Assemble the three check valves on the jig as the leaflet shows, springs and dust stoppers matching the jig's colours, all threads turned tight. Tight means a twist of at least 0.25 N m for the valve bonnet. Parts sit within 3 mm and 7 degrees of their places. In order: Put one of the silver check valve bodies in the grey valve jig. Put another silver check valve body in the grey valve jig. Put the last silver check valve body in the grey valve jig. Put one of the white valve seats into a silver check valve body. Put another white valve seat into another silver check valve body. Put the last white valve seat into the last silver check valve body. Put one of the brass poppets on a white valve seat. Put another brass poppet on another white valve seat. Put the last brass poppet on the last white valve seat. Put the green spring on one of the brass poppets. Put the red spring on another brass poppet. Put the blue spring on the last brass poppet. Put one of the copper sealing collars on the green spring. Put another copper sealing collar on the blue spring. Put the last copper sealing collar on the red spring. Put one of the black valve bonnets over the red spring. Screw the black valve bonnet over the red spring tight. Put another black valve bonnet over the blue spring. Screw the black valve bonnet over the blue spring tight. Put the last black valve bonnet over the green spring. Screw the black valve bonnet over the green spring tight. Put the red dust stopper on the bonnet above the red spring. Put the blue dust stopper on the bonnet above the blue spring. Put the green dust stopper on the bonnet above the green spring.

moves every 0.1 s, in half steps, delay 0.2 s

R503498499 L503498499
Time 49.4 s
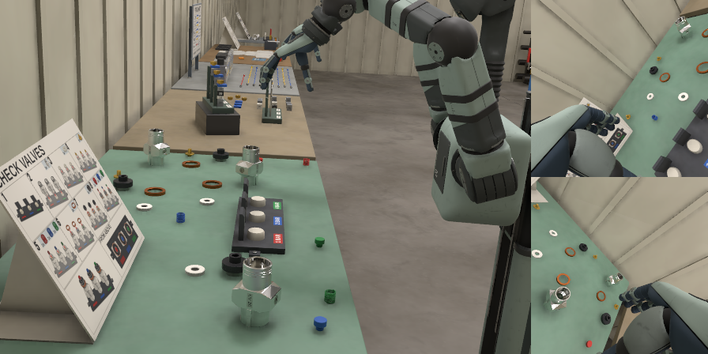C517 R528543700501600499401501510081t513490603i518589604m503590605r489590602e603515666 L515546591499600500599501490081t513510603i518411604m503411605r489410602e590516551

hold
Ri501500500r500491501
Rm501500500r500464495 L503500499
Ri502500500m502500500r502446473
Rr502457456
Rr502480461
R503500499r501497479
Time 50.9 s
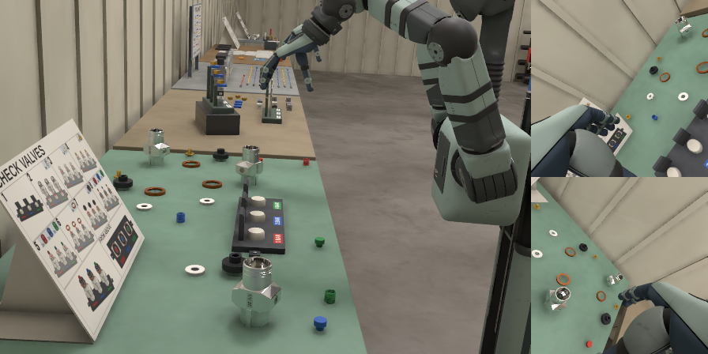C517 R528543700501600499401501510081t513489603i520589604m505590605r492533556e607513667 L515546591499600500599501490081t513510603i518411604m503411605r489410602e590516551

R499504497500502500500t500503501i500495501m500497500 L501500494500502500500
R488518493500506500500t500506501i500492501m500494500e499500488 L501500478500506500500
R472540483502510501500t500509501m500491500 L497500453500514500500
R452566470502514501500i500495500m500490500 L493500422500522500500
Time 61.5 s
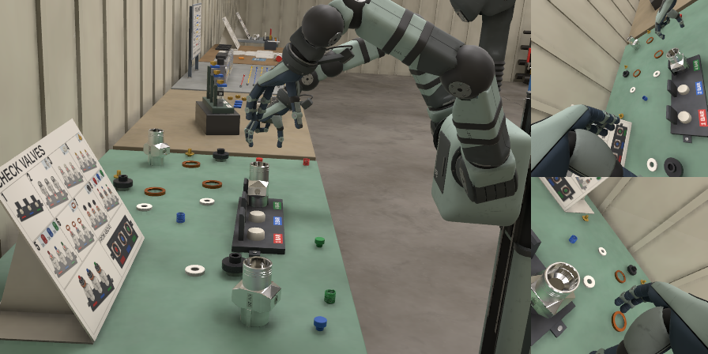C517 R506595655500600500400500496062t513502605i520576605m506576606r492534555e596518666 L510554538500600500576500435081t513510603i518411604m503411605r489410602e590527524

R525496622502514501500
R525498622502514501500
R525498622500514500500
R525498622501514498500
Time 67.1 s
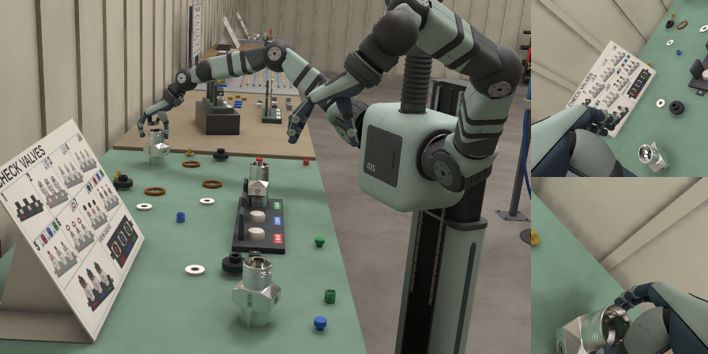C517 R420611723500600500401500511062t513502605i520576605m506576606r492534555e513543706 L529554504500600500599500483081t513510603i518411604m503411605r489410602e606527532

Rt500502500i500498500m499498500
Rt500505500i500495500m499495500
Ri500495500
Rt500505500i500495500m500495500
Rt500499500i500495500m500495500
Ri500495500m500495500
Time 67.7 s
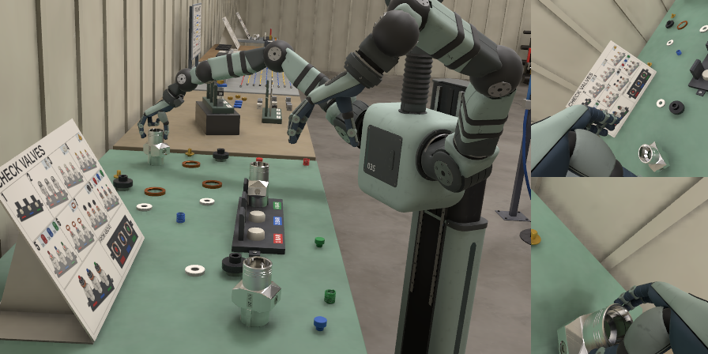C517 R420611722500600500401500511055t513504605i520572605m505572606r492534555e513543706 L529554504500600500599500483081t513510603i518411604m503411605r489410602e606527532

Ri500495500m500495500
Ri500495500m500495500
Ri500495500m500495500
Ri500495500m500494500
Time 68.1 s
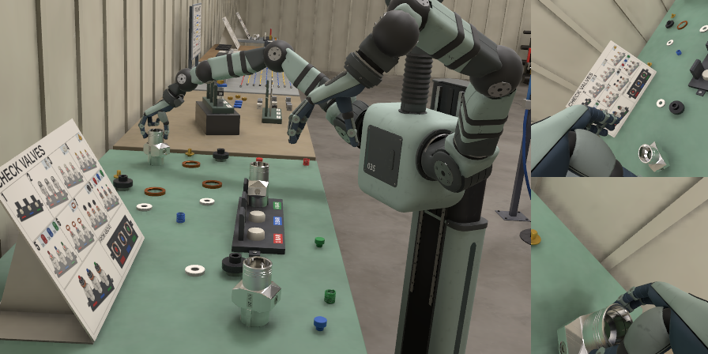C517 R420611722500600500401500511051t513503605i520567605m505566606r492534555e513543706 L529554504500600500599500483081t513510603i518411604m503411605r489410602e606527532

Ri500495500m500494500
Ri500499500m500494500
Rt500506500i500499500m500498499
Rt500514500i500496499m500497498r500500498
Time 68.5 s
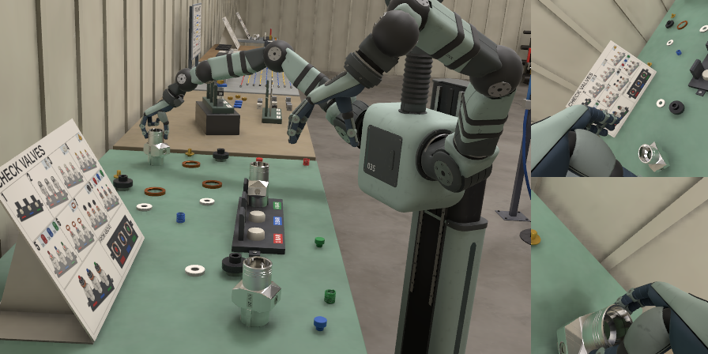C517 R420611722500600500401500511045t513503604i520561605m505560606r492534555e513543706 L529554504500600500599500483081t513510603i518411604m503411605r489410602e606527532

Rt501520499i499492498m500494497
Rm500493497r500500497
Rt501519498i499490498m500491497
Rr500500498
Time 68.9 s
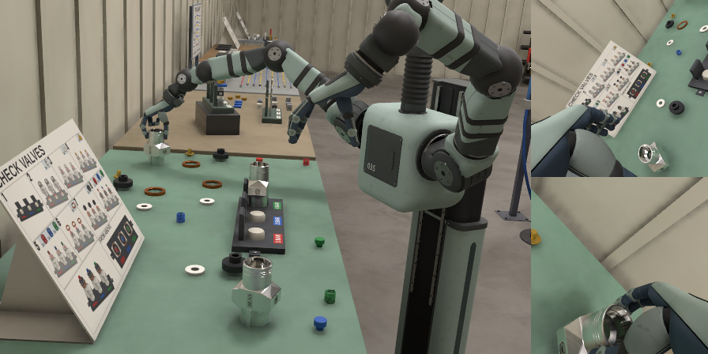C517 R420611723500600500401500511042t513505605i520561605m505560605r492534553e513543706 L529554504500600500599500483081t513510603i518411604m503411605r489410602e606527532

Rr500500498
Rr500500498
hold
Rr500501498
hold
R503496497
Rr500501498
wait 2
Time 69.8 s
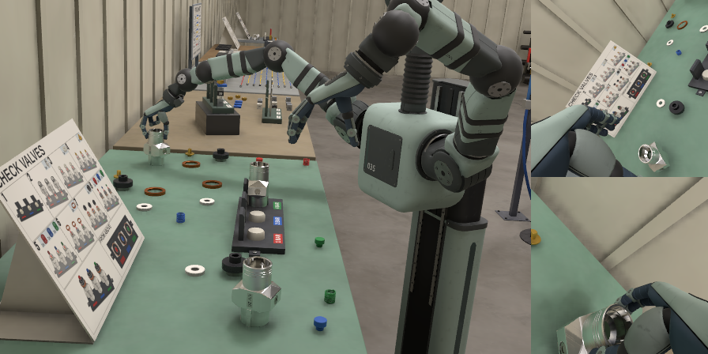C517 R420611722500600500401500511042t513505604i520560605m505559605r492535549e513543706 L529554504500600500599500483081t513510603i518411604m503411605r489410602e606527532

R503476497500498500500
R505452493500492500500
R513422471500476500500
R523406442500460500500
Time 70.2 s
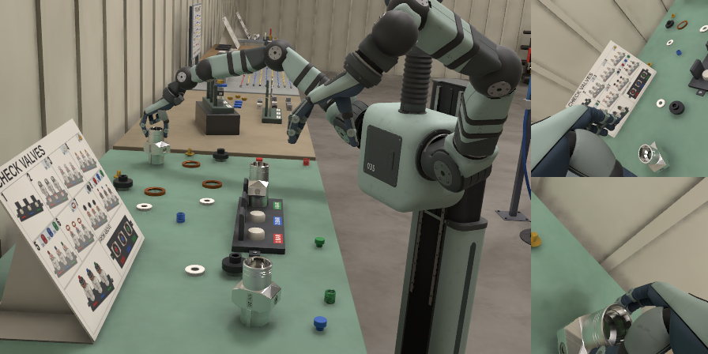C517 R420608722500600500400500509042t513505604i520561605m505559605r492536547e513543706 L529554504500600500599500483081t513510603i518411604m503411605r489410602e606527532

R533408421502454501500
R541422407500452500500
R547436398500452500500
R552444396500452500500
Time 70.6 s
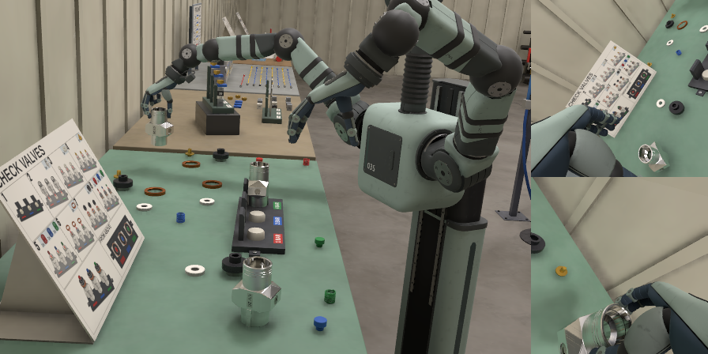C517 R425590709500600500402500480042t513505604i520560605m505559605r492536547e519534704 L529554504500600500599500483081t513510603i518411604m503411605r489410602e606527532

R557452396498452499500
R560458395498452499500
R562464394500452500500
R565468393500452500500
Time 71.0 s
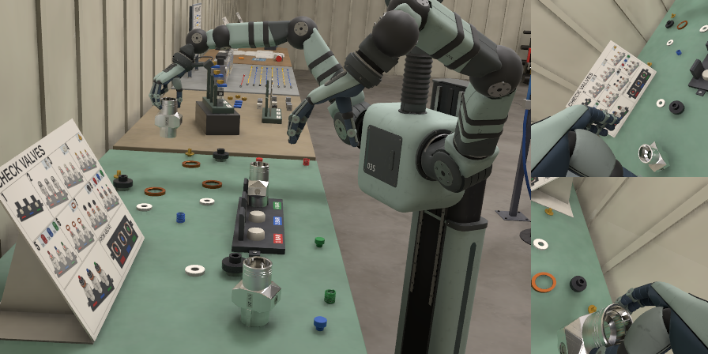C517 R436579686500600500416500446042t513505604i520561605m505559605r492536547e528526701 L529554504500600500599500483081t513510603i518411604m503411605r489410602e606527532

R568474397498452499500
R571478398498452499500
R575484400501452498500
R577488401501452498500t502519499m500492498
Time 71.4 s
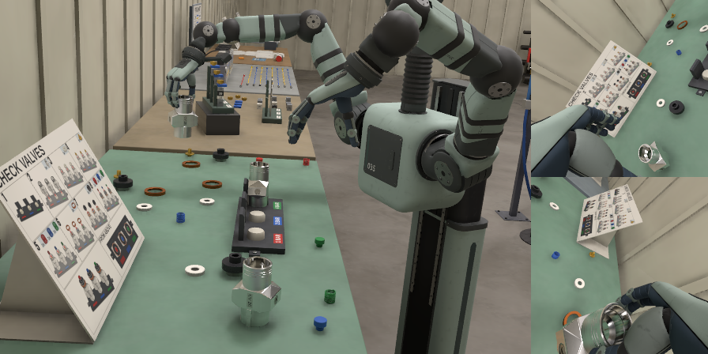C517 R450573662500600500441500419042t513505604i520561605m505559605r492536547e534521698 L529554504500600500599500483081t513510603i518411604m503411605r489410602e606527532

R579494401498452499500
R580498402498452499500
R583504406500452500500
R584510408500452500500
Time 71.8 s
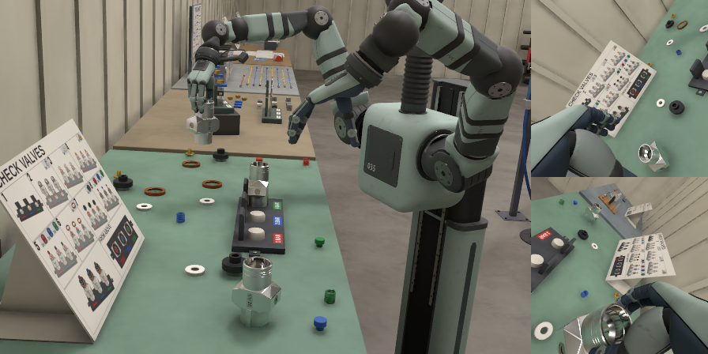C517 R467572640500600500474500403042t514506605i520561605m505559605r492536547e537518694 L529554503500600500599500483081t513510603i518411604m503411605r489410602e606527532

R585518411500452500500
R586526414500452500500
R588536421498452499500
R585546426498452499500
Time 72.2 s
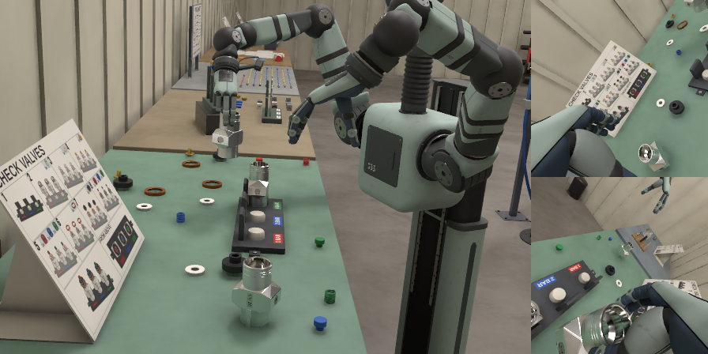C517 R485575620499600501511501401042t514506605i520561605m505559605r492536547e537516687 L529554503500600500599500483081t513510603i518411604m503411605r489410602e606527532

R578564438500452500500e473512448
R566576450500456500500
R542566470500466500500
R520548489500478500500
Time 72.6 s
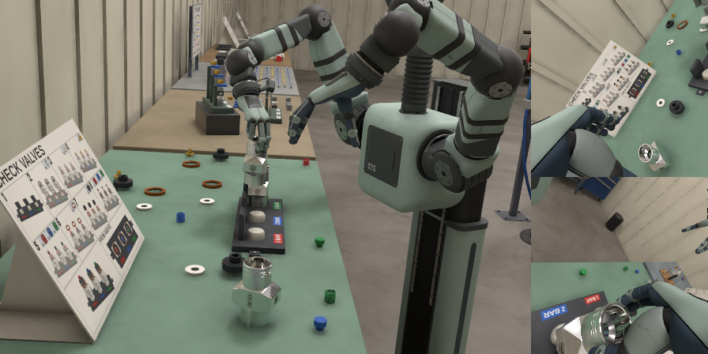C517 R503588604499600500546501411042t514506605i520561605m505559605r492536547e534517677 L529554503500600500599500483081t513510603i518411604m503411605r489410602e606527532

R506526501498488499500
R502506505
hold
hold
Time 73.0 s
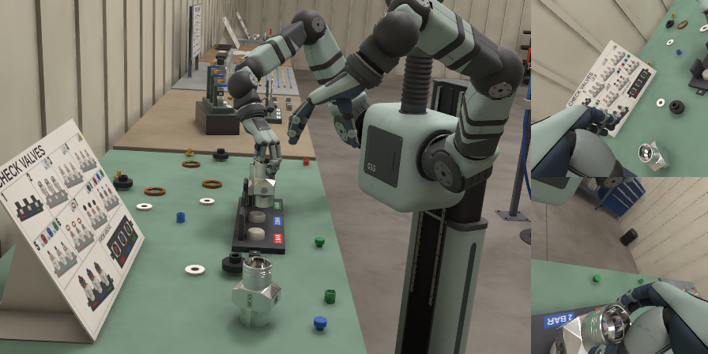C517 R506597601500600500559500419042t514506605i520561605m505559605r492536547e530520669 L529555503500600500599500483081t513510603i518411604m503411605r489410602e606527532

hold
hold
R500498504
hold
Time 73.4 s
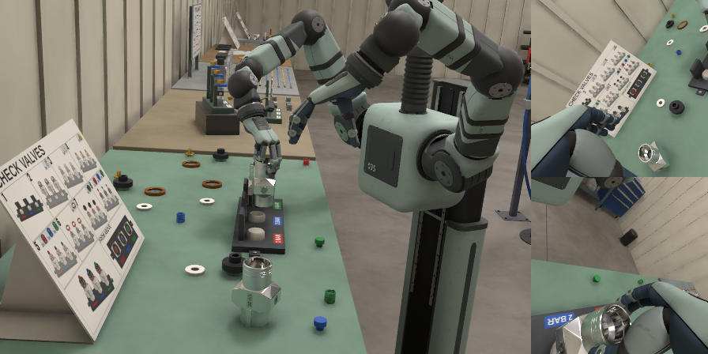C517 R506597601500600500559500419042t514506605i520561605m505559605r492536547e530520669 L529555503500600500599500483081t513510603i518411604m503411605r489410602e606527532

R500498504
hold
hold
R493506501500508500500
R484514502502514501500
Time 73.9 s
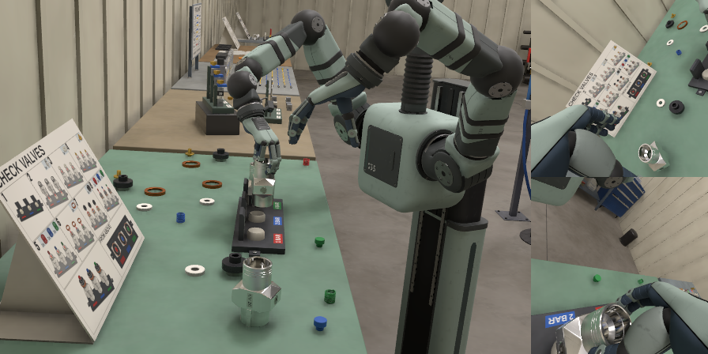C517 R506597601500600500559500419042t514506605i520561605m505559605r492536547e529520670 L529555503500600500599500483081t513510603i518411604m503411605r489410602e606527532

R486518502502514501500
R492520503500512500500
R497520501500508500500t500519498
R499518502
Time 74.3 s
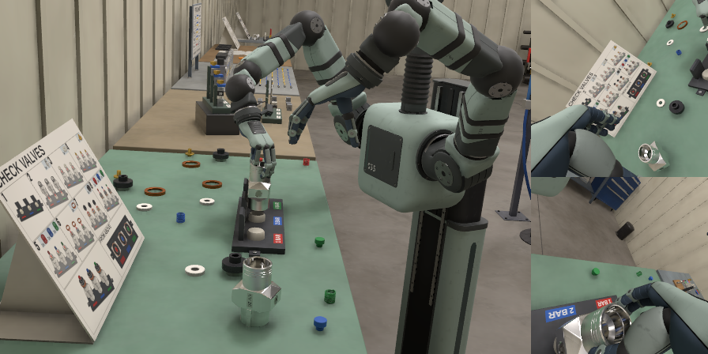C517 R504600601500600501552501415042t514506605i520561605m505559605r492536547e529521669 L529555503500600500599500483081t513510603i518411604m503411605r489410602e606527532

R501516503
R501512503
R501506503
hold
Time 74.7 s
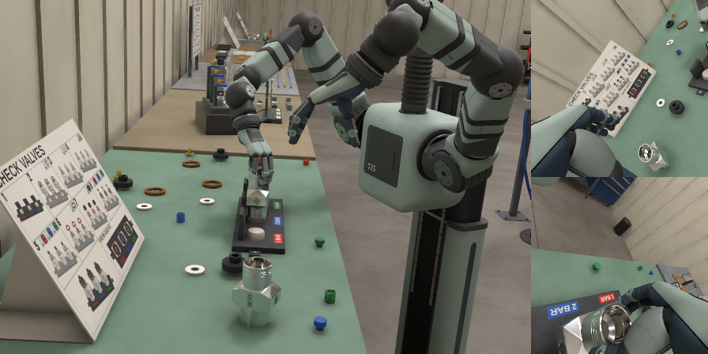C517 R503605601500600501549501413042t513506605i520561605m505559605r492536547e528522667 L529555503500600500599500483081t513510603i518411604m503411605r489410602e606527532

hold
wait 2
Li501500500r500507501
Lm501500500r500532497
Li502500500m502500500r501553476
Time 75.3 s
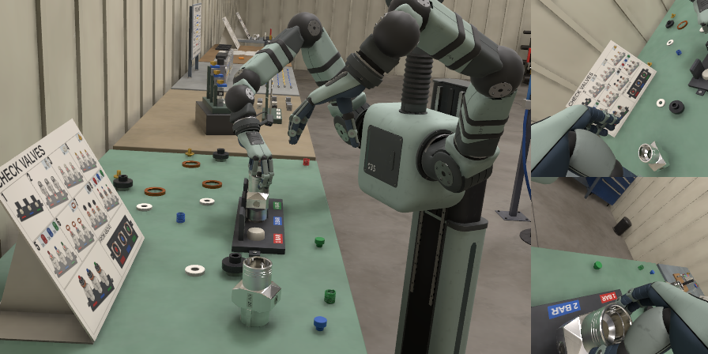C517 R503606601500600501549501413042t513506605i520561605m505559606r492536547e527522667 L529555503500600500599500483081t513510603i518411604m503411605r489410602e606527532

Lr502546460
Lr501523459
hold
hold
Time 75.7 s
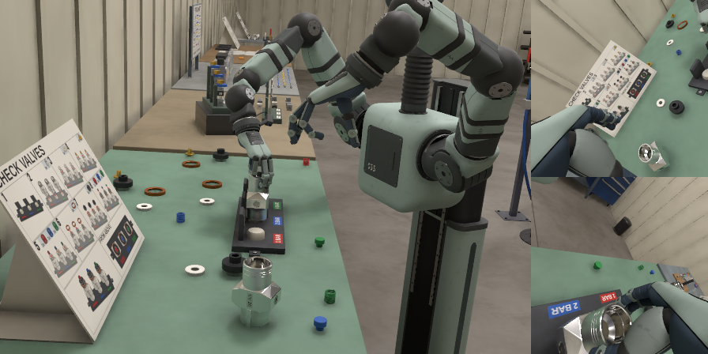C517 R503606601500600501549501413042t513506605i520561605m505559606r492536547e527522667 L529555503500600500599500483081t513510603i520411604m505411605r491462581e606527532

Lr501500496
R500498504t500509500i499495499m500496499 L495506502t500497501i500506501m500503500
Rt500499500i500499500m500499500 L484522497500502500500t500493501i500508501m500507500r500500499
Ri500501500m500501500 L465544491500506500500t500490501m500510500
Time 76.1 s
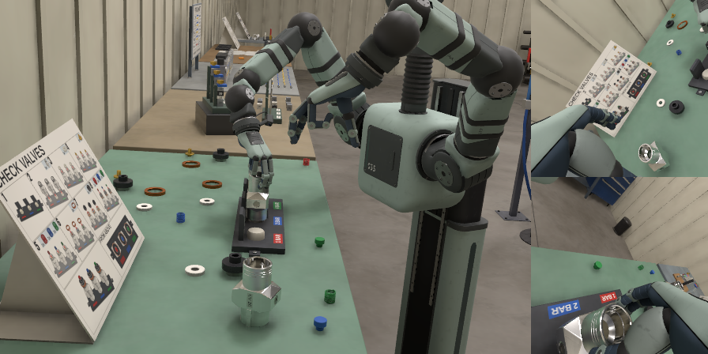C517 R503606601500600501549501413042t513506605i520561605m505559606r492536547e527522667 L529555503500600500599500483081t513511603i520411604m505411605r491466557e606527532

L446568485500508500500t500494500i500505500m500505500
Rt501500500i500501500m500501500 L433586479500508500500t500495500i500505500m500505500
R502500501t500499500i500501500m500501500 L429590477499508502500t500496500i500502500
Rt500495500i500505500m500506500 L430592480499510502500t500482501i500508501m500510500r500500498
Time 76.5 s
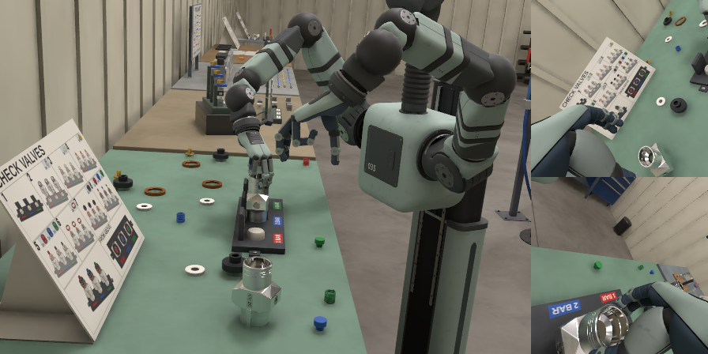C517 R503606601500600501549501413045t513504605i520562606m505561606r492536547e527522667 L521564501501600500598499480069t513502604i520420605m505419605r491466555e601531528

Rt500493500i500512500m500512500r500499504 L434592482499510502500t500498500i500501500m500502500r501500500
Rt500495500i500512500m500513500r500498505 L449580486499508502500r500500501
Rt500499500r500498506 L468558493499506502500t500507499r500500501
R503490503t499502500r500499505 L486532498
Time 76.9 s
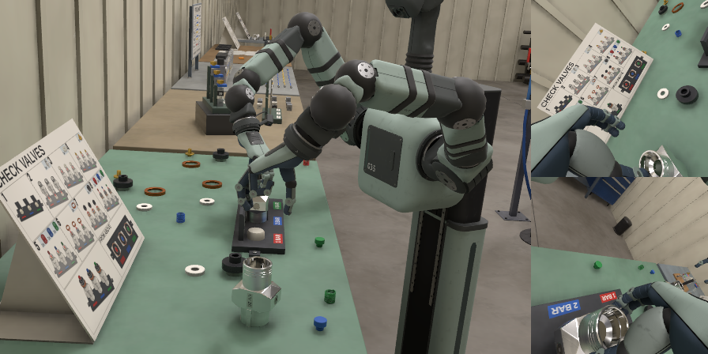C517 R503606601500600501549501413055t513499605i520568606m505567606r492535548e528522667 L506585496501600500596499473052t513491605i520426606m505426605r492466555e587542524

R503472503t499503500
R497448512498508499500t500503500 L503500503500500500500
R486422522498520499500t500503500
R471412542500530500500
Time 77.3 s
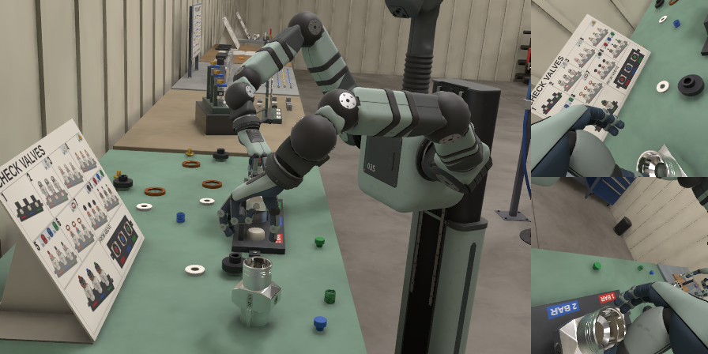C517 R503603601500600501549501413064t513499605i520576606m505575606r492533554e529521668 L501593494500600500595500470062t513498604i520424605m505423605r492466556e583547523

R455418561500536500500t500502500
R444430576500538500500
R439440583500538500500
R437446584500538500500
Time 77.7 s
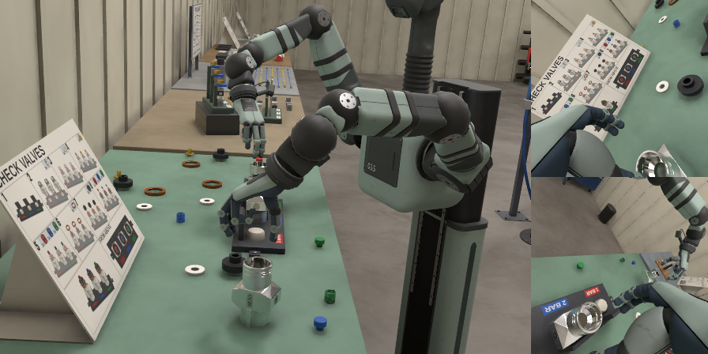C517 R497586609500600500530500405061t513502605i520576606m505575606r492534555e535517679 L501593494500600500595500470062t513498604i520424605m505423605r492466556e582547523

R436448585500538500500
R436450585500538500500e511498514
R436450585500538500500e508496492
R436452585502538501500e499500497
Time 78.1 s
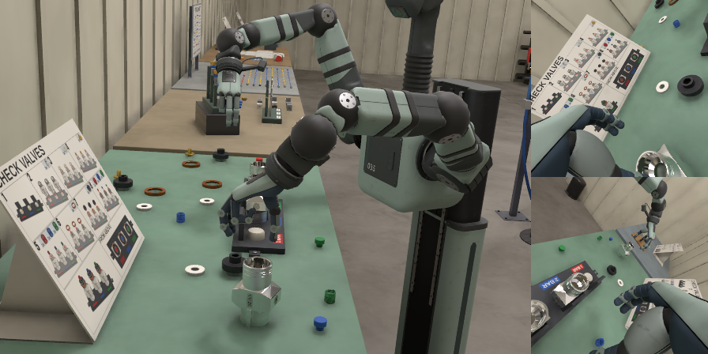C517 R483574627500600500501500400060t513503605i520576606m505575606r492534555e540516691 L501593494500600500595500470062t513498604i520424605m505423605r492466556e582547523

R436452585502538501500e490506513
R436454585500538500500
R439456584499538502500
R449462571499532502500
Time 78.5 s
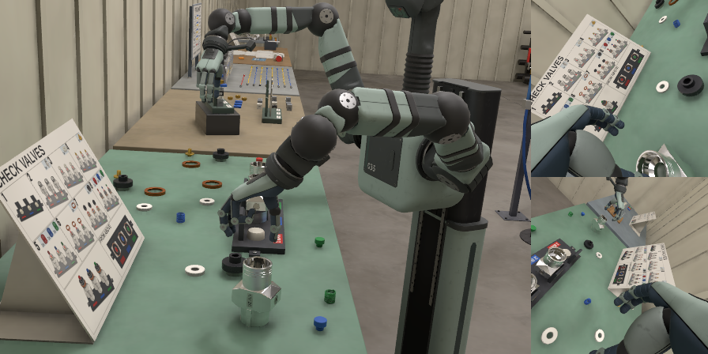C517 R468563646500600501472501404060t513503605i520576606m505575606r492534555e540516692 L501593494500600500595500470062t513498604i520424605m505423605r492466556e582547523

R465472550500522500500
R482484527500512500500
R493494510
hold
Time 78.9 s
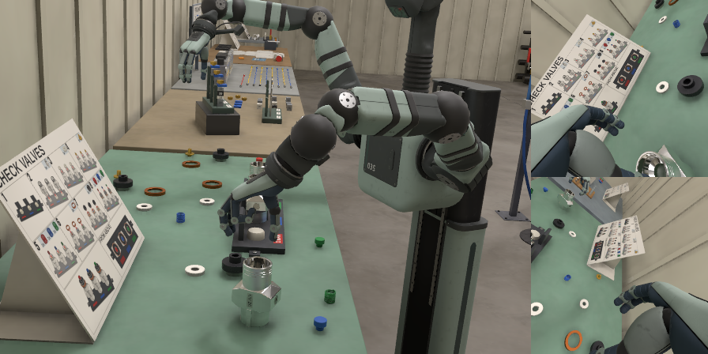C517 R457555661500600500450500413060t513503605i520576606m505575606r492534555e537518696 L501593494500600500595500470062t513498604i520424605m505423605r492466556e582547523

R504498500502500501500
hold
hold
hold
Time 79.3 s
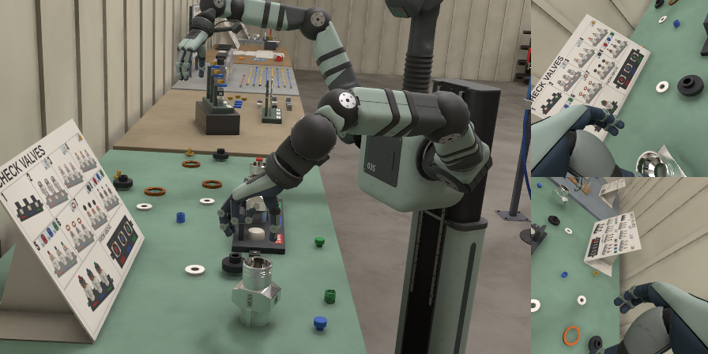C517 R456554662500600500449500414060t513503605i520576606m505575606r492534555e537519696 L501593494500600500595500470062t513498604i520424605m505423605r492466556e582547523

hold
R503500499 L505498504
hold
L504496502
hold
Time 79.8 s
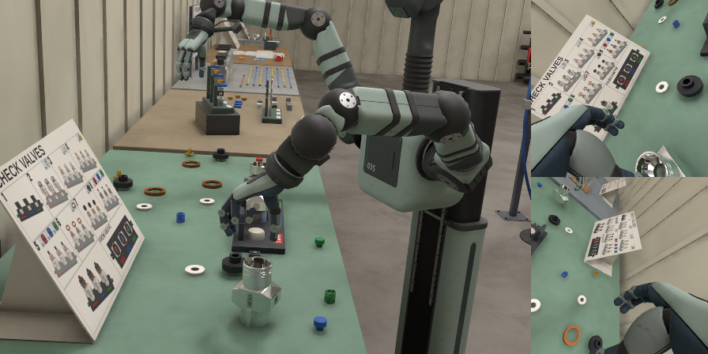C517 R456554662500600501449501414060t513503605i520576606m505575606r492534555e537519696 L501593495500600500595500470062t513498604i520424605m505423605r492466556e583547523

hold
L507514494
L510530487
L512548483
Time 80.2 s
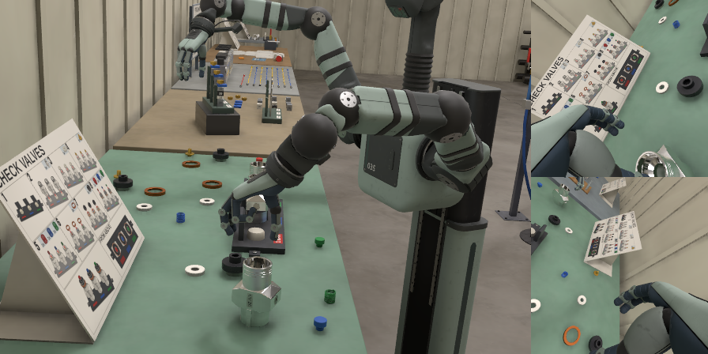C517 R456554662500600501449501414060t513503605i520576606m505575606r492534555e537518696 L501593494500600500595500470062t513498604i520424605m505423605r492466556e583547523

L510556487
L508548492
L505534498
L503516503
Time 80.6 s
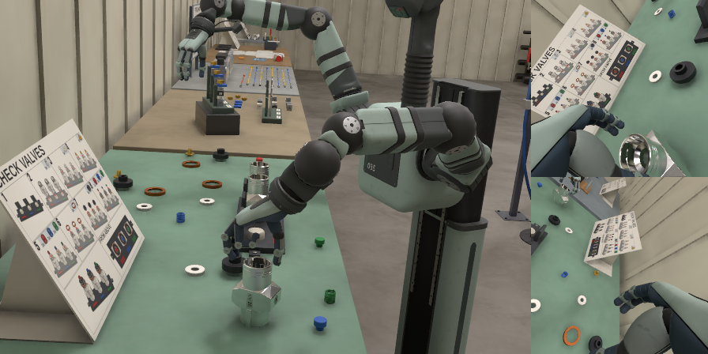C517 R456554662500600501449501414060t513503605i520576606m505575606r492534555e537519696 L503604491500600500595500470062t513498604i520424605m505423605r492466556e585551520

L503504503
hold
L502498501t500497500i500501500m500502500
Lt500494500i500505500m500505500
Lt500494500
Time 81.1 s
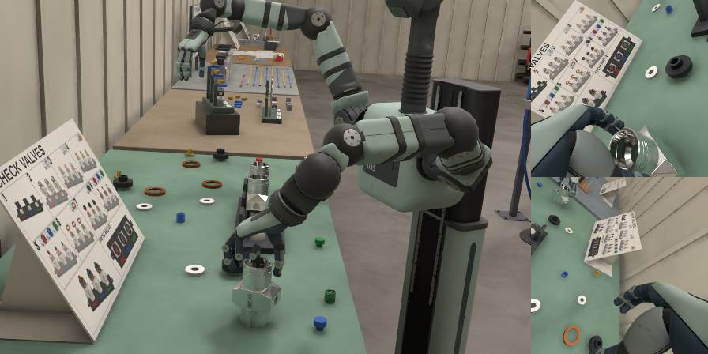C517 R456554662500600501449500414060t513503605i520576606m505575606r492534555e537518696 L503608491500600500595500470062t513498604i520424605m505423605r492466556e586553518

Lt500494500i500505500m500505500
Lt500499500i500505500m500505500
Li500505500m500505500
Lt500501500i500505500m500505500
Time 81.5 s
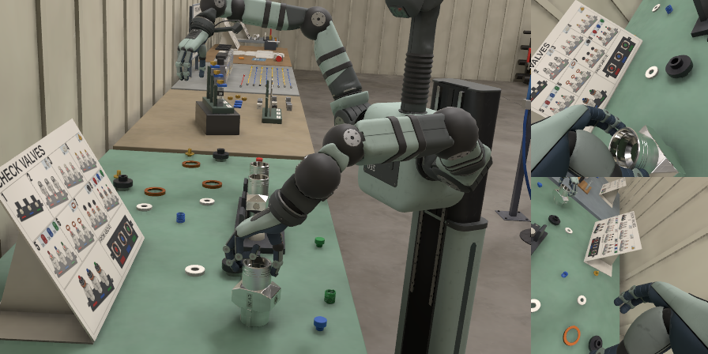C517 R456554662500600501449501414060t513503605i520576606m505575606r492534555e537518696 L503608491500600500595500470051t513492604i520429605m505429605r492466556e585553518

Li500505500m500505500
Li500505500m500505500
Li500505500m500505500
Lt500495500i500501499m500501499
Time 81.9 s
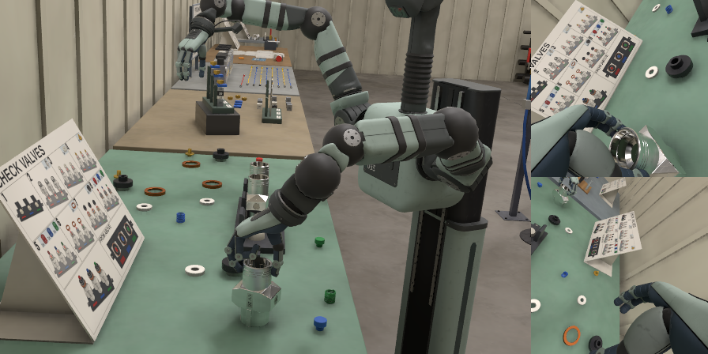C517 R456554662500600501449501414060t513503605i520576606m505575606r492534555e537519696 L503608491500600500595500470046t513494604i520436605m505435605r492466556e585553518

Lt500487500i500503500m500503499r500500498
Lt501480498i499506499m500506498
Lt501481498i499508499m500508498r500500497
Lt501481497i499510498m500510497
Lr500500498
Lr500500498
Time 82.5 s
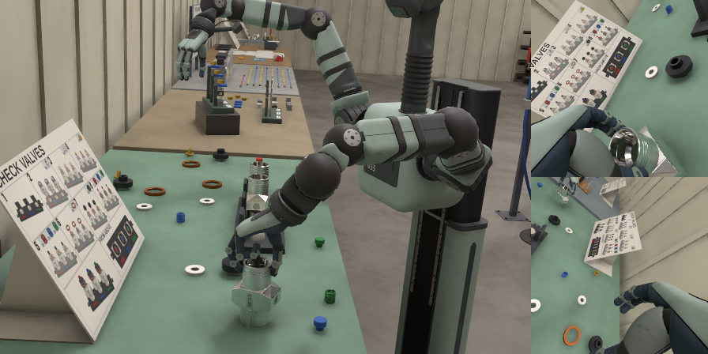C517 R456554662500600501449501414060t513503605i520576606m505575606r492534555e537518696 L503608491500600500595500470043t513491604i520436605m505436605r492466553e585553518

Lm500509498r500500498
hold
L501496503r500500498
L501482503499498502500
L503466503500492500500
L509456515500468500500r500499498e524484500
L515454531500446500500
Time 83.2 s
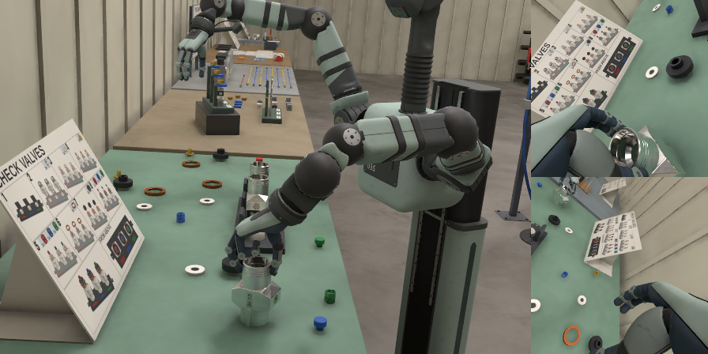C517 R456554662500600501449501414060t513503605i520576606m505575606r492534555e537519696 L503607491500600500596500470042t513491604i520437605m505436605r492466549e586552518

L523462541498436499500
L525474548498434499500
L523484552500434500500r500499499
L523486552500434500500
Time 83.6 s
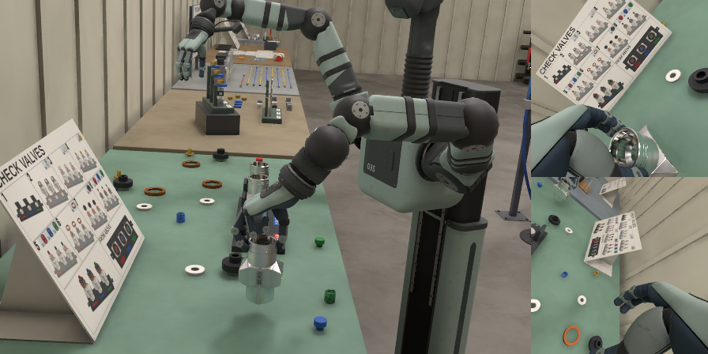C517 R456554662500600501449501414060t513503605i520576606m505575606r492534555e537519696 L506598496500600500600500505042t513491604i520437605m505436605r492465548e595548517

L523488552500434500500
L525488553500434500500
L524490554500434500500e461450548
L524492554498432499500e451436570
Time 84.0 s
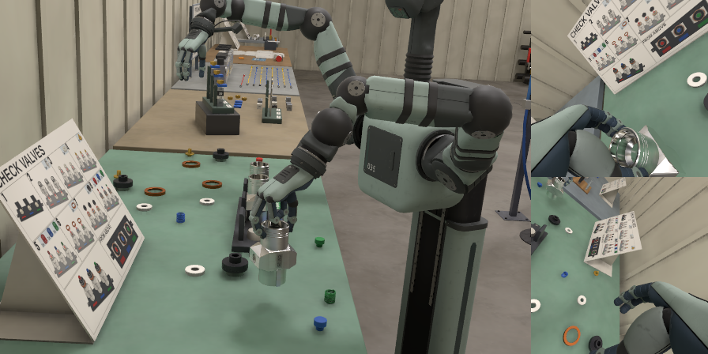C517 R456554662500600501449501414060t513503605i520576606m505575606r492534555e537519696 L511596507500600500585500553042t513491604i520437605m505436605r492464547e598542520

L525492553500432500500e449434587
L525492553500432500500e448442597
L525492553500434500500e448454604
L524494550500436500500e450466603
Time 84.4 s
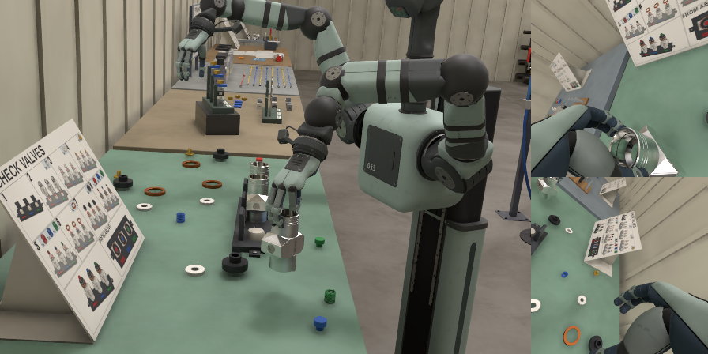C517 R456554662500600501449501414060t513503605i520576606m505575606r492534555e537519696 L516595519500600500549500587042t513491604i520437605m505436605r492464547e590529534

L523494543500442500500e457476592
L518494534500454500500e467486575
L512496518500474500500e480496541
Le492500514
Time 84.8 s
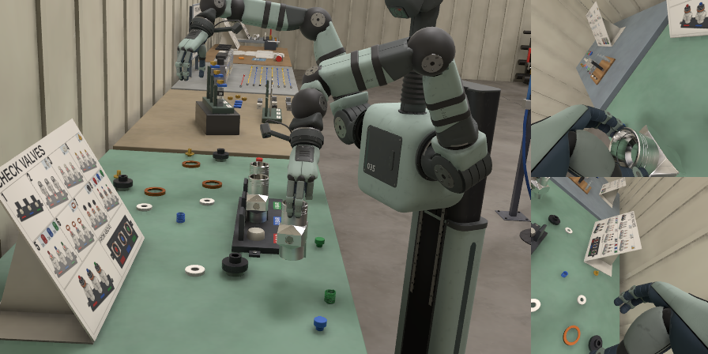C517 R455554662500600500449500414060t513503605i520576606m505575606r492534555e537519696 L521594529500600500503500600042t513491604i520437605m505436605r492464547e580521556

hold
hold
hold
hold
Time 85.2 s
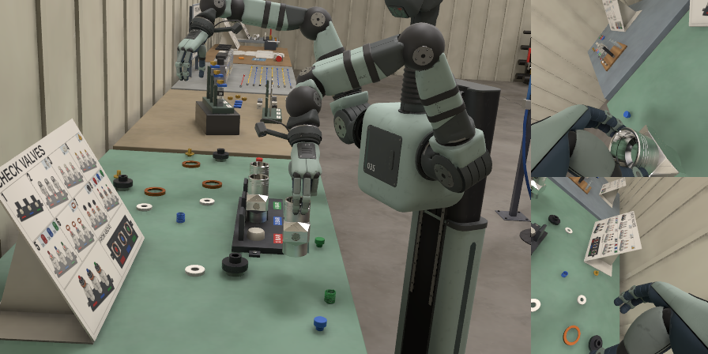C517 R456555662500600501449501414060t513503605i520576606m505575606r492534555e537519696 L522594532500600500491500600042t513491604i520437605m505436605r492464547e578520561

B500497500
B499488500
B498475500
B498462500
